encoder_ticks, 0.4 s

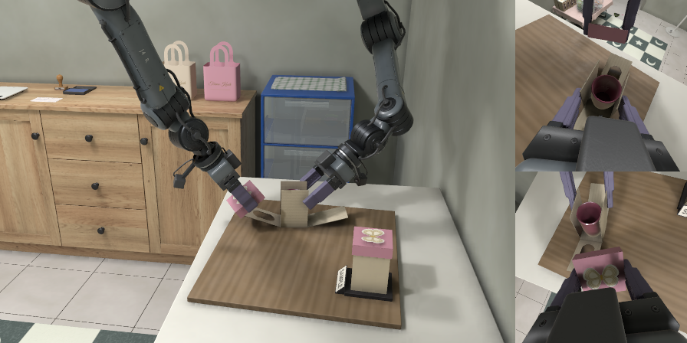R joints -45 63 -49 104 20 1 14, 53 -280 101, 39 44 -81, 76 -64 2, 72. L joints 26 -3 -82 51 -56 -1 -12, 151 -166 82, -53 -55 -64, -72 70 0, 66. Torso joints 763. Base. Camera 635 -1217 619, -47 80 -38, 86 50 0
1540,2762,1489,3234,2270,2060,2213,72,2346,2019,1120,2630,1406,2036,1906,66,763,0,0,2048

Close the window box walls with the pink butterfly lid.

1539,2718,1488,3179,2290,2132,2236,70,2346,2019,1121,2629,1407,2036,1906,66,763,0,0,2048
